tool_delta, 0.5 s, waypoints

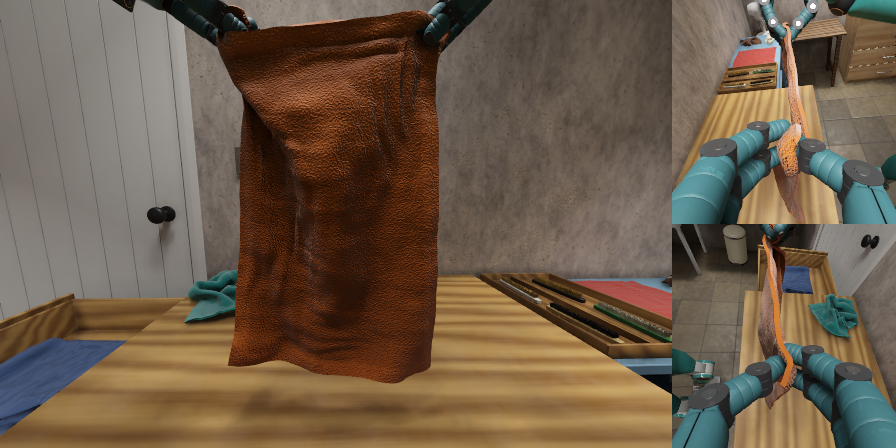R 102 -160 256, -71 70 13, 0 -18 98, 0, tips 0 -7 145, 12 5 147, -12 6 148. L -100 -158 255, 84 53 10, 0 18 -98, 0, tips 0 9 145, 12 -2 147, -12 -1 147. Base. Head 0 9. Camera 1101, 0 15 99, 100 0 0

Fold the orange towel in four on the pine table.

R500500500t500528483i500480488m500476486 L499500499500500500500t500474485i500521487m500521487 B494447515
